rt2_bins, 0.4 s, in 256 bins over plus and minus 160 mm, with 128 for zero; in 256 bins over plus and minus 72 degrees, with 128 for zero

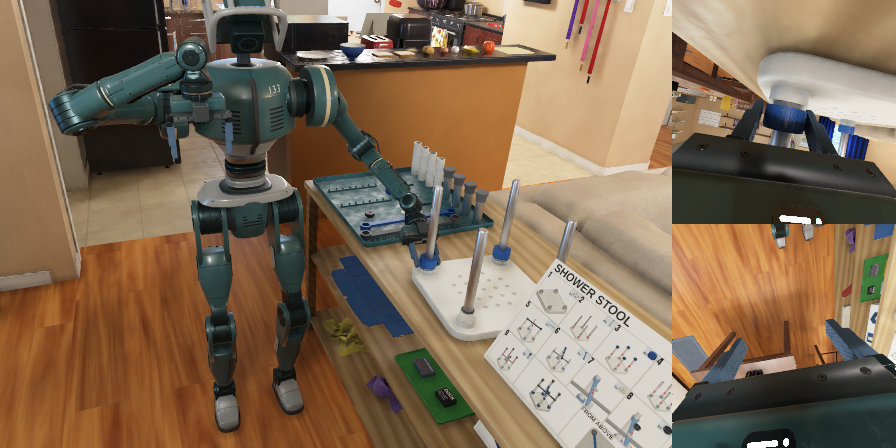R 377 -178 478, 0 0 -100, 0 100 0, 110. L 392 452 62, 85 -13 -51, 15 99 -1, 56. Base. Camera 1525 -317 909, -81 33 -48, 36 93 4

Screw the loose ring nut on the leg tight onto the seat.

0 128 128 128 128 128 128 0 128 128 128 128 128 127 147 128 128 128
